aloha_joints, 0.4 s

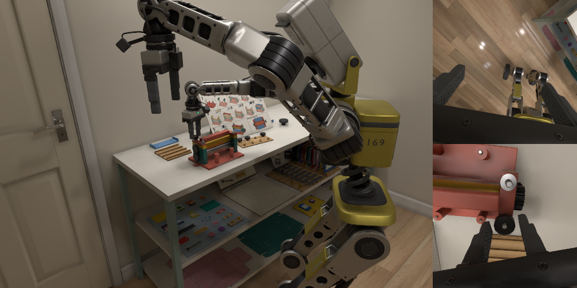R joints 91 29 -88 53 -91 92 -138, 591 -249 137, 1 0 -100, 30 95 0, 39. L joints -33 147 49 59 130 -111 16, 458 316 442, 0 0 -100, 0 -100 0, 110. Torso joints 371. Base. Camera 157 985 622, 24 -89 -38, -97 -25 -5
[-0.570, 2.561, 0.853, 1.022, 2.276, -1.940, 0.273, 1.00, 1.596, 0.508, -1.541, 0.934, -1.582, 1.612, -2.410, 0.35, 0.371, 0.000, 0.000, 0.000]

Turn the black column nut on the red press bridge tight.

[-0.570, 2.561, 0.853, 1.022, 2.276, -1.940, 0.274, 1.00, 1.592, 0.508, -1.534, 0.929, -1.583, 1.617, -2.059, 0.15, 0.371, 0.000, 0.000, 0.000]
